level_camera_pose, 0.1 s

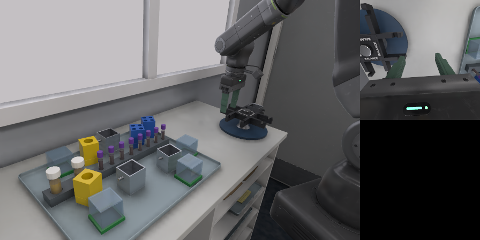R 209 304 811, 0 100 0, -64 0 -77, 68. Base. Camera 1264, 3 42 91, 100 -8 0
R552576453500600500436500423068 B500500500

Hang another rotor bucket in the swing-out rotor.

R543576443500600500437500423068
